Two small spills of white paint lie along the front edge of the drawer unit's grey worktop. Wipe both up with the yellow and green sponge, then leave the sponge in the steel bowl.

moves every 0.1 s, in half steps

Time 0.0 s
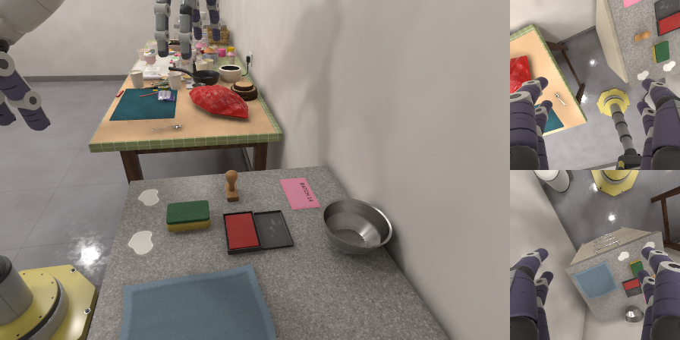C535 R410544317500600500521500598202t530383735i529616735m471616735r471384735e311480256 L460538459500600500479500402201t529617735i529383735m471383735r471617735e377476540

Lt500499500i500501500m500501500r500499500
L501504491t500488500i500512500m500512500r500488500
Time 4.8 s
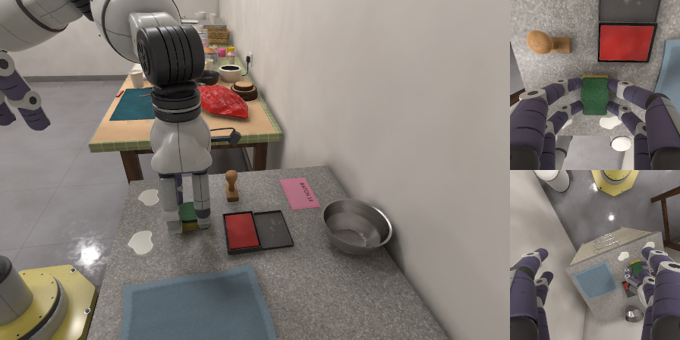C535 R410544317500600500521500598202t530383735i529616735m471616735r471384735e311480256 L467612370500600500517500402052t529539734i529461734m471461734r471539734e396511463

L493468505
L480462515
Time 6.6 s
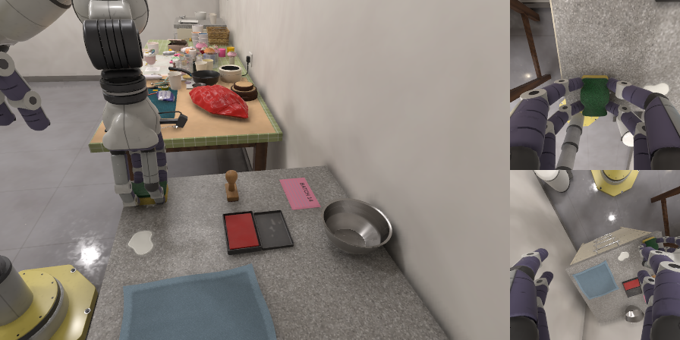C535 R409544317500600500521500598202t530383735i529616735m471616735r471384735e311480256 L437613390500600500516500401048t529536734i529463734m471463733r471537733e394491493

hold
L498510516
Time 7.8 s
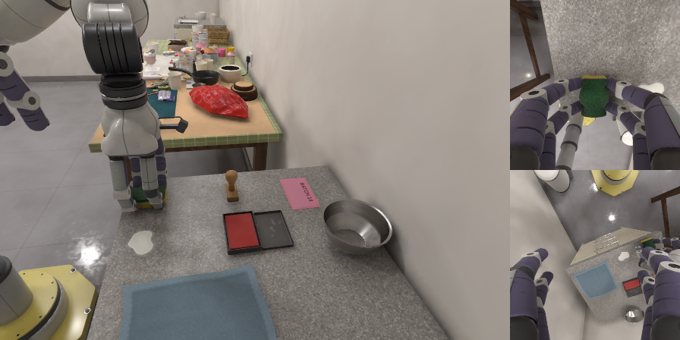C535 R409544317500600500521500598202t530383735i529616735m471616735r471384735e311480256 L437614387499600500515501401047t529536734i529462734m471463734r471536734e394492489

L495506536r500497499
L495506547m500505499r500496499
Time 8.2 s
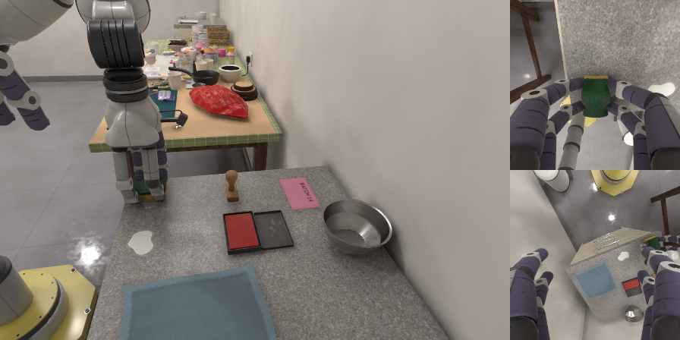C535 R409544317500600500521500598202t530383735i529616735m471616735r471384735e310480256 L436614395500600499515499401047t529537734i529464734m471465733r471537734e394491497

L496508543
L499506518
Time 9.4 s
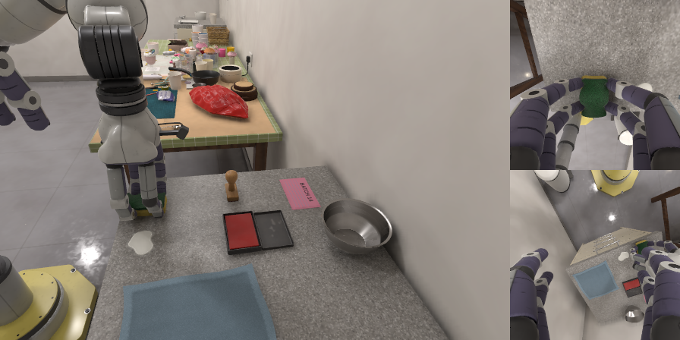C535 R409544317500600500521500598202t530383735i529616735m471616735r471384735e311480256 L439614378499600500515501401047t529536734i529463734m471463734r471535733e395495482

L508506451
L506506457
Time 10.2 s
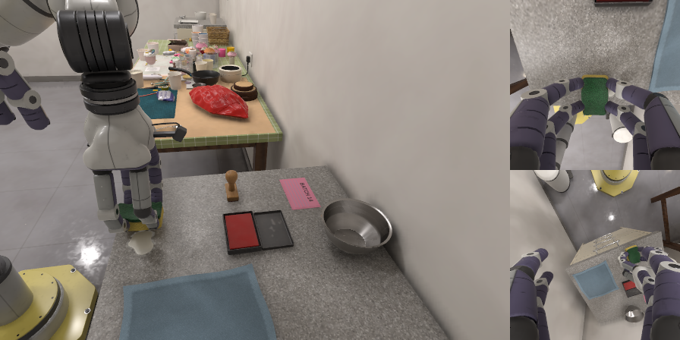C535 R409544317500600500521500598202t530383735i529616735m471616735r471384735e311480256 L441607363499600500515500401047t529536734i529463734m471463734r471536734e393497469

L512496428
L509516447
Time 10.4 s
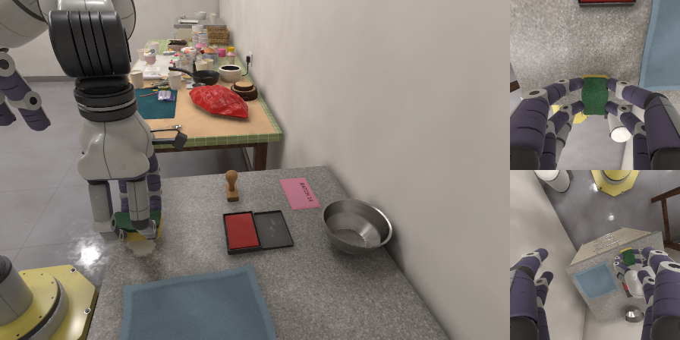C535 R410544317500600500521500598202t530383735i529616735m471616735r471384735e311480257 L443607355499600500515500401046t529536734i529464734m471464734r471536734e392501461

L506532472
L503538490
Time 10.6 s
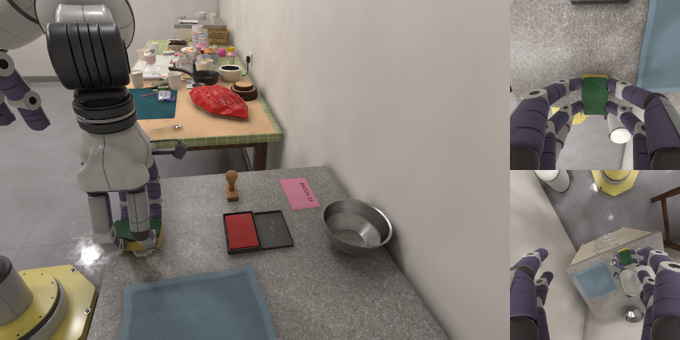C535 R410544317500600500521500598202t530383735i529616735m471616735r471384735e311480257 L443610353499600500515501401046t529536734i529464734m471464734r471536734e392504457

L501532497
L499522498
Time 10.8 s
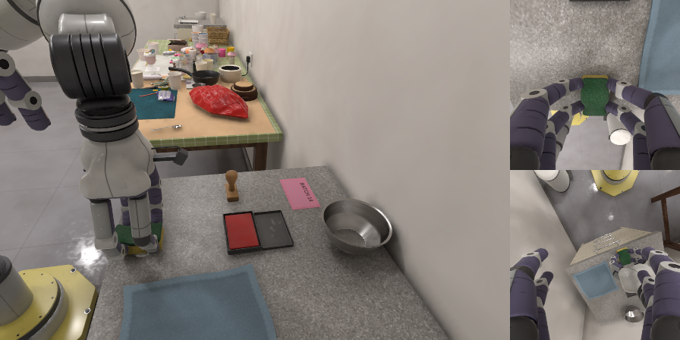C535 R410544317500600500521500598202t530383735i529616735m471616735r471384735e311480256 L443613353499600500515500401046t529536734i529464734m471464734r471536734e392505456

L500516500
Le498498496
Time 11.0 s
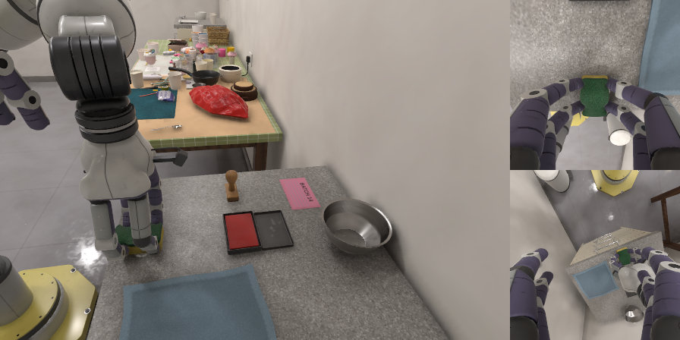C535 R409544317500600500521500598202t530383735i529616735m471616735r471384735e311480256 L443614353500600500515500401046t529536734i529464734m471464734r471536734e392505457

L499512503
L497508514
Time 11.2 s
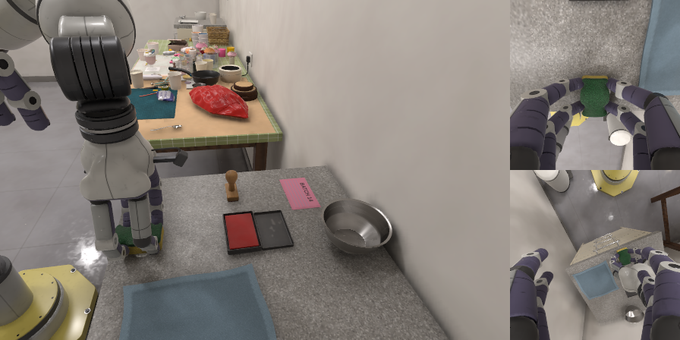C535 R409544317500600500521500598202t530383735i529616735m471616735r471384735e311480256 L443614353500600500515500401046t529536734i529464734m471464734r471536734e392505456

L496510528
L498508527
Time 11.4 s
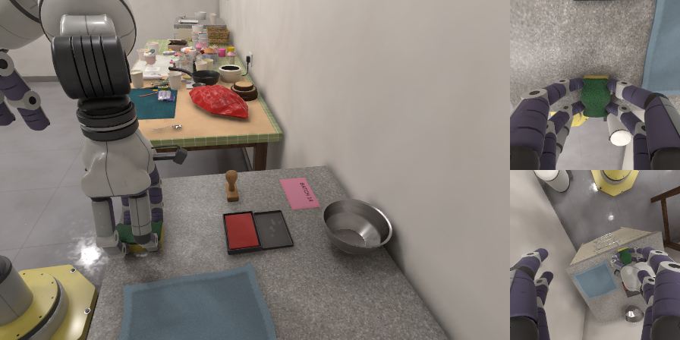C535 R409544317500600500521500598202t530383735i529616735m471616735r471384735e310480256 L443614356500600499515499401046t529536734i529464734m471465733r471537734e392503459

hold
L501508491
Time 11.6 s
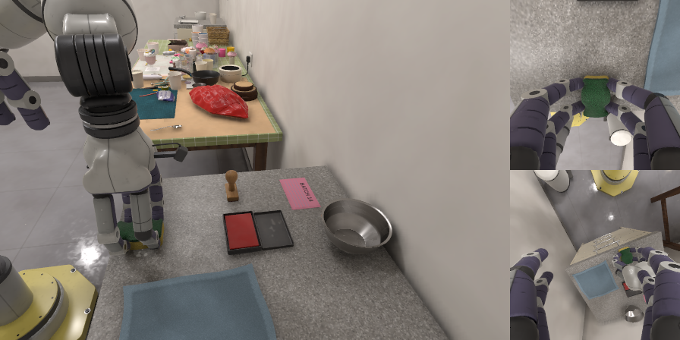C535 R409544317500600500521500598202t530383735i529616735m471616735r471384735e310480256 L443614357500600499515499401046t529536734i529464734m471465733r471537734e393503461

L503508471
L504508457
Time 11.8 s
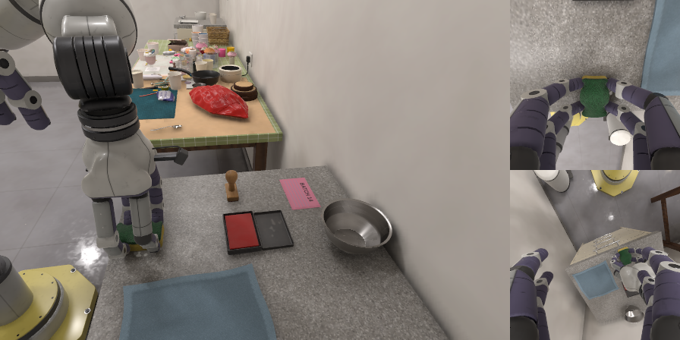C535 R410544318500600500521500598202t530383735i529616735m471616735r471384735e311480256 L443614353500600499515499401047t529536734i529463734m471464734r471536734e392504458

L505508455
L504508468
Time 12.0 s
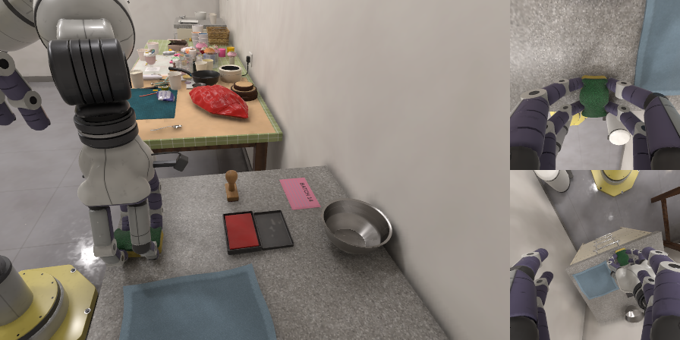C535 R409544317500600500521500598202t530383735i529616735m471616735r471384735e311480257 L444614349499600500515500401047t529536734i529463734m471463734r471535734e391507453

L503506486
L496508512
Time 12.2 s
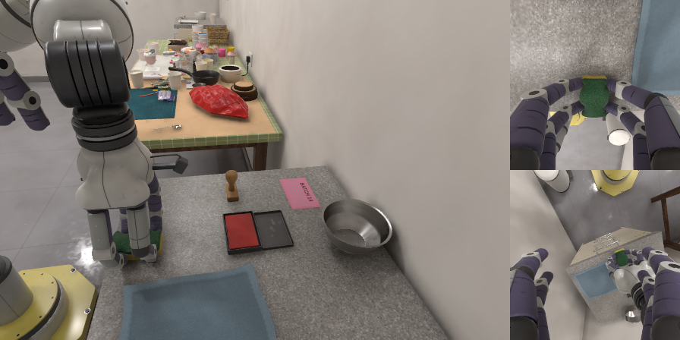C535 R409544317500600500521500598202t530383735i529616735m471616735r471384735e311480256 L444614349499600500515500401047t529536734i529463734m471463734r471535734e391508451

L494508533
L495506545
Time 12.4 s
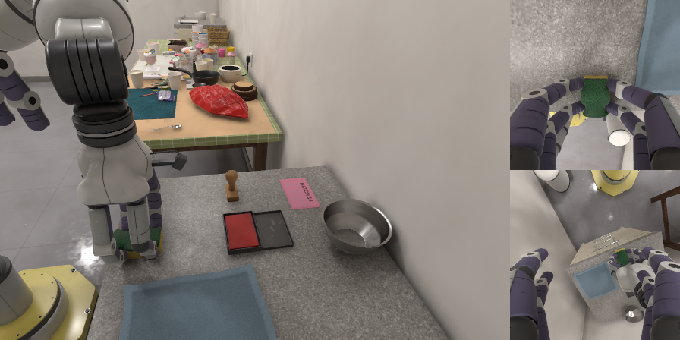C535 R409544317500600500521500598202t530383735i529616735m471616735r471384735e310480256 L443614352500600499515499401046t529537734i529464734m471465733r471537734e392506454

L494506550
L495506552
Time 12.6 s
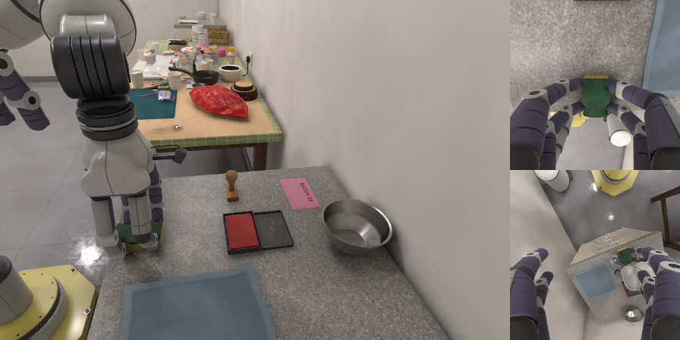C535 R409544317500600500521500598202t530383735i529616735m471616735r471384735e310480256 L442614356501600499515499401046t529537734i529464734m471465733r471537734e393504460

L494508548
L498508527e502490516
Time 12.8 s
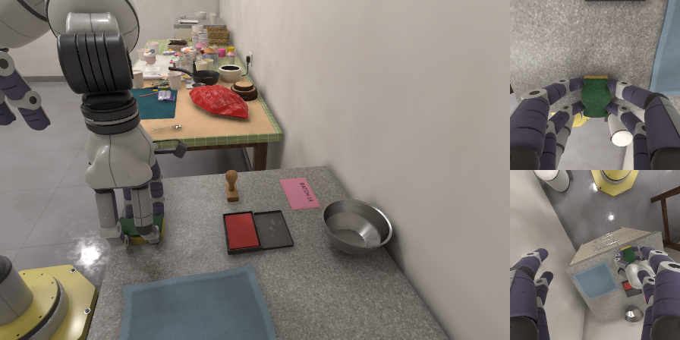C535 R410544318500600500521500598202t530383735i529616735m471616735r471384735e311480256 L442614361501600499515499401046t529537734i529464734m471465733r471537734e394502465

L500508500
L502506478
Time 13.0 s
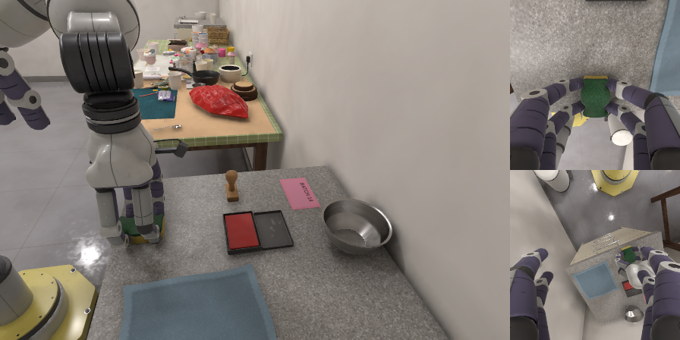C535 R409544317500600500521500598202t530383735i529616735m471616735r471384735e311480256 L442614360500600499515499401046t529536734i529464734m471465733r471537734e393501465

L505508464
L507506454
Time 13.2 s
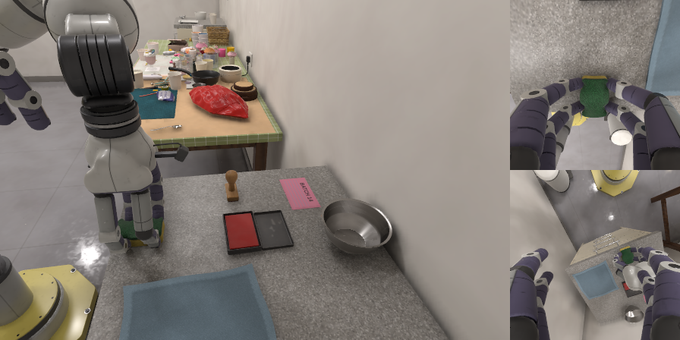C535 R410544318500600500521500598202t530383735i529616735m471616735r471384735e311480256 L443614356499600499515499401047t529536734i529463734m471464734r471536734e393503461

L506508450
L506508450
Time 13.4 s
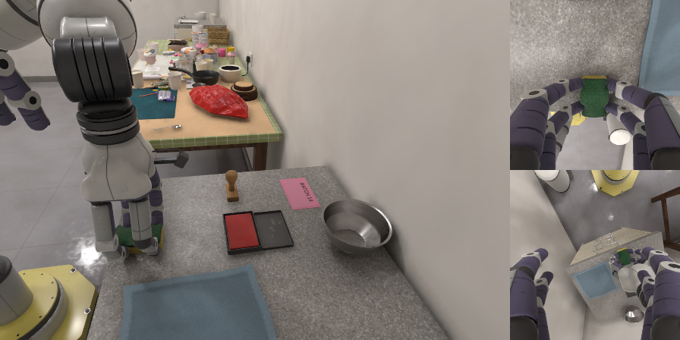C535 R409544317500600500521500598202t530383735i529616735m471616735r471384735e311480256 L443614351499600500515500401047t529536734i529463734m471463734r471535734e392506456

L506508452
L506506457
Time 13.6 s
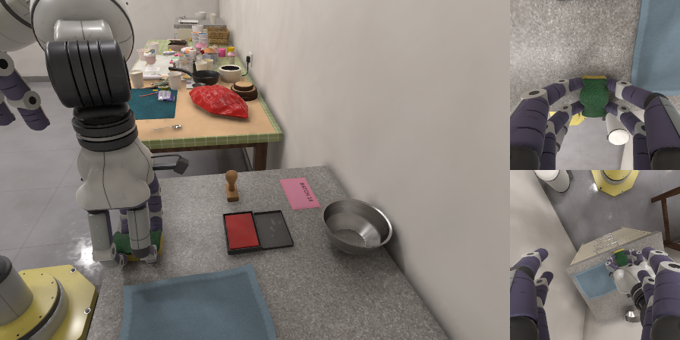C535 R409544317500600500521500598202t530383735i529616735m471616735r471384735e311480256 L444614347499600500515500401047t529536734i529463734m471463734r471535734e391508451

L503508464
L502506478
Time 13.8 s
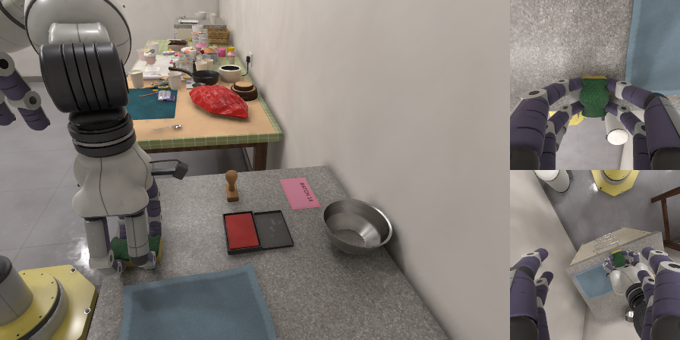C535 R409544317500600500521500598202t530383735i529616735m471616735r471384735e311480256 L444614344499600500515500401047t529536734i529463734m471463734r471535734e390511446

hold
hold
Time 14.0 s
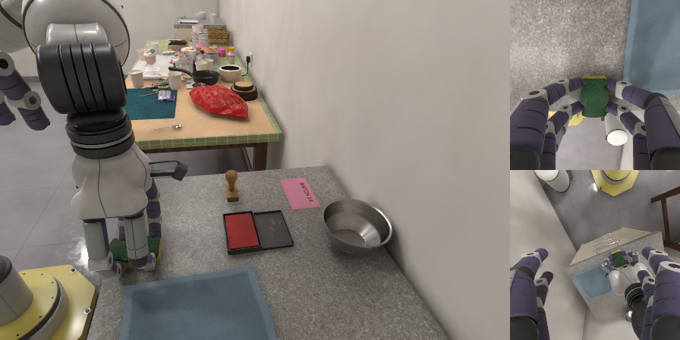C535 R409544317500600500521500598202t530383735i529616735m471616735r471384735e311480256 L445614344499600500515500401047t529536734i529463734m471463734r471535734e390511445

hold
hold
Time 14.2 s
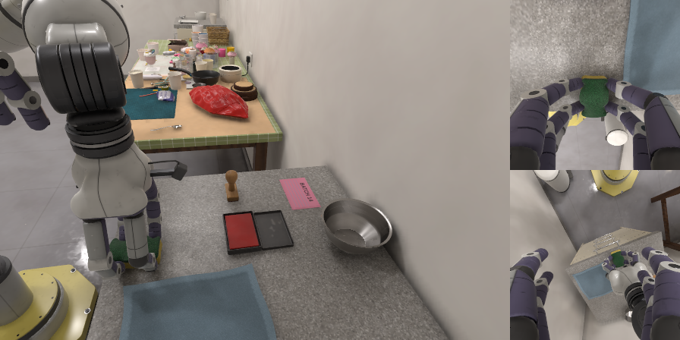C535 R409544317500600500521500598202t530383735i529616735m471616735r471384735e311480256 L445614343500600500515500401047t529536734i529463734m471463734r471535734e390511446

hold
hold
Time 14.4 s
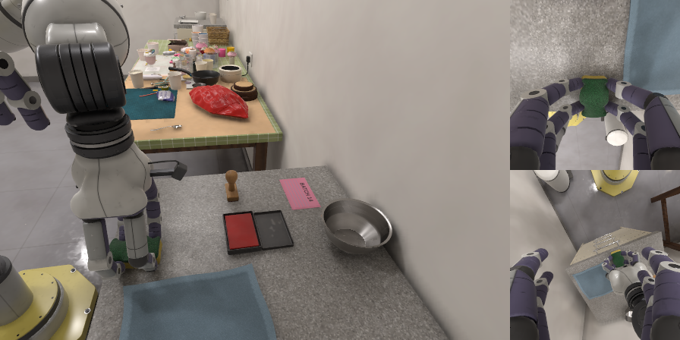C535 R409544317500600500521500598202t530383735i529616735m471616735r471384735e311480256 L445614343500600500515500401047t529536734i529463734m471463734r471535734e390511446

hold
L501490497
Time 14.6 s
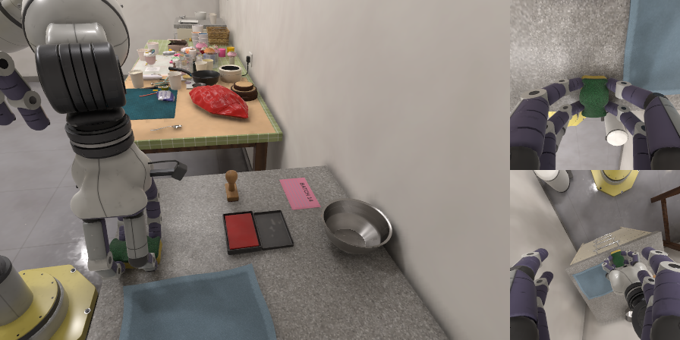C535 R409544317500600500521500598202t530383735i529616735m471616735r471384735e311480256 L445614344500600500515500401047t529536734i529463734m471463734r471535734e390511446

L503470497
L513446499498502496500
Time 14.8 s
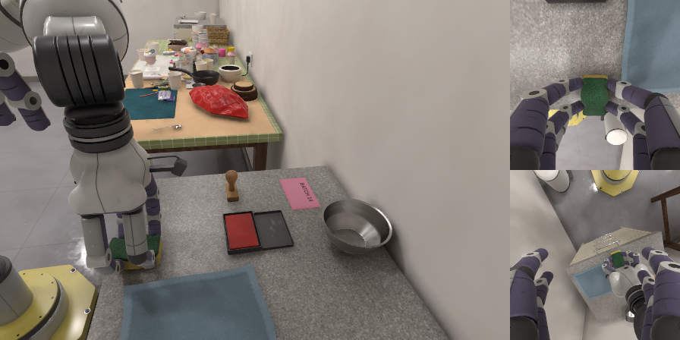C535 R410544317500600500521500598202t530383735i529616735m471616735r471384735e311480256 L445610343500600500515500401047t529536734i529463734m471463734r471536734e389510446

L526428505499504492500
L548426511498508484500
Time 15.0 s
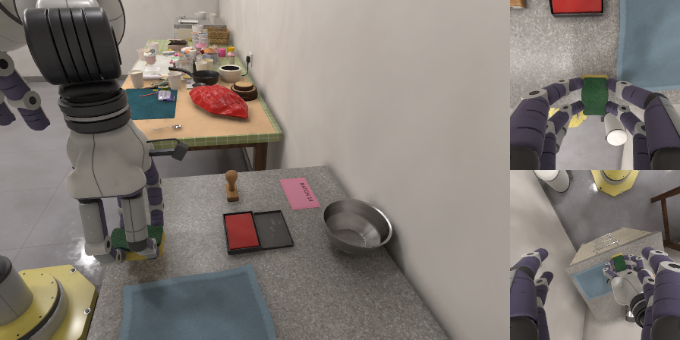C535 R409544317500600500521500598202t530383735i529616735m471616735r471384735e311480256 L448602344504600499513499401047t529536734i529463734m471464734r471536734e388507447

L569430515497514477500e489456515
L580438517498516475500e488458518
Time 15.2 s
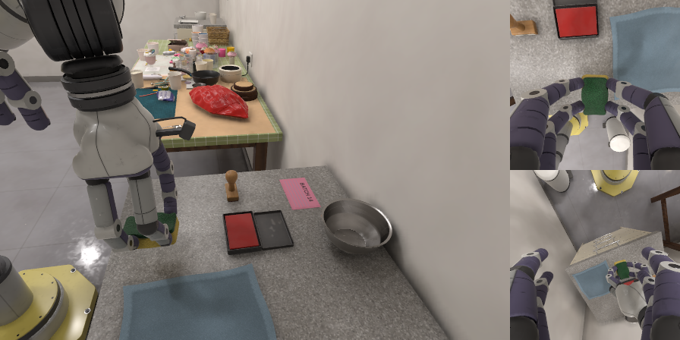C535 R410544317500600500521500598202t530383735i529616735m471616735r471384735e311480256 L456596345512599498507497400046t529536734i529464734m471464734r471536734e387502448

L588440516497516471500
L590446515494514470500
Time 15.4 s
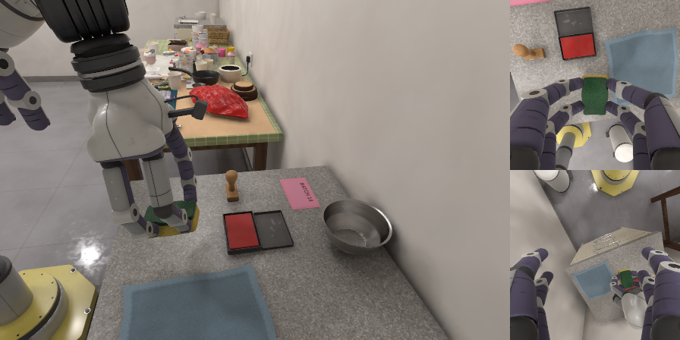C535 R409544317500600500521500598202t530383735i529616735m471616735r471384735e311480256 L466589347521598496501496400046t529536734i529464734m471464734r471536734e387499450

L591456517494514470500
L598462518496516469500
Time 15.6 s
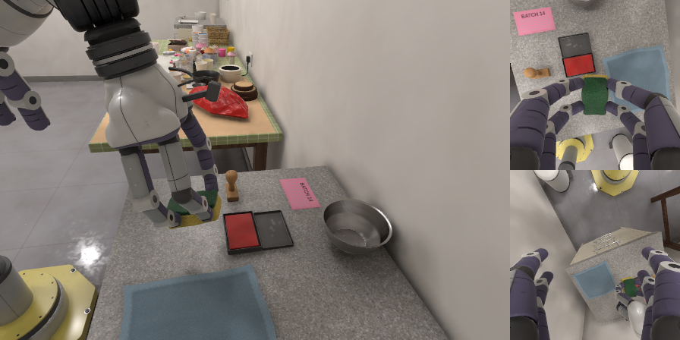C535 R410544317500600500521500598202t530383735i529616735m471616735r471384735e311480256 L476585349531595493495494400046t529536734i529464734m471464734r471536734e387496453

L598472518497516471500
L600480518495514472500
